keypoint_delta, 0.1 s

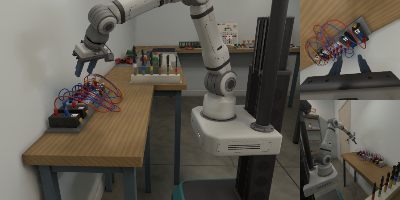R -247 185 865, -45 81 38, -62 3 -79, 43. Base. Camera 411, -1 33 94, 100 2 0

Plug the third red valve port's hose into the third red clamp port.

R529483541502504515484506442 B500500500
